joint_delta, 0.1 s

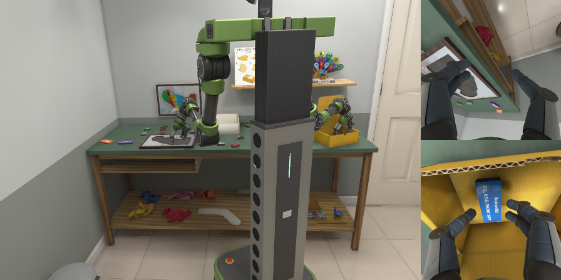R joints 71 20 82 -9 -62 -151, 281 -771 48, 17 -1 -98, 8 100 0, 52, tips 0 -35 146, 12 35 147, -12 33 147. L joints -4 14 99 -41 -113 -67, 578 265 102, 32 7 -94, -48 87 -10, 71, tips 0 45 145, 12 -43 147, -12 -44 146. Torso joints 636. Base. Camera -1110 732 703, 87 -35 -33, -39 -92 -4

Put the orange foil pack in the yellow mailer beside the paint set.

R505489601470396518496t500501500i500498500m500499500 L500500500500500500501t500500500i500500500 B500500500
